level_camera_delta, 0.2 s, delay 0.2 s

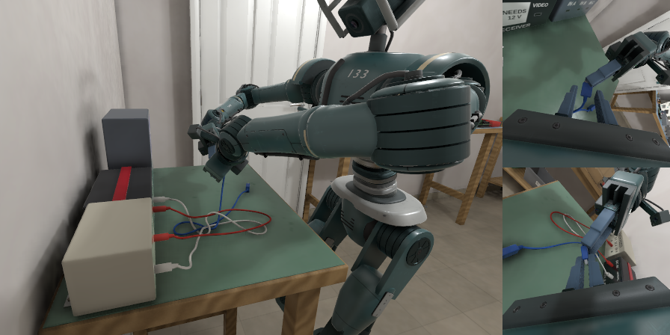R -85 248 695, 15 41 -90, -38 -82 -43, 10. L -68 241 661, -26 59 76, 54 -57 62, 33. Base. Camera 1238, 2 33 94, 100 -5 0

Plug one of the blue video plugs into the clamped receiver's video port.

R500500500500500500490 L498505507500500500500 B500500500
